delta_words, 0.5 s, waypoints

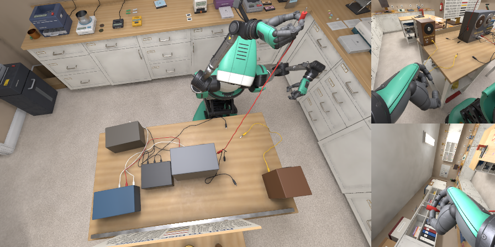R 325 317 469, 85 -50 -14, -16 0 -99, 1, tips 17 35 106, 19 57 107, 6 45 62, -10 44 56, -22 42 51. L 633 962 650, -56 82 5, 7 -1 100, 17, tips 17 -24 107, 17 -69 108, 6 -43 74, -10 -40 66, -22 -39 60. Base. Camera 1110, -5 90 43, 100 5 0

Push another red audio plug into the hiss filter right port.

R right 68 down 6 near 11 ccw 1 tipleft 2 close 1t504525483i505478484m500500500r500500500l500500500 L right 0 close 1t500500500i500500499m500500500r500500500l500500500 B500500500
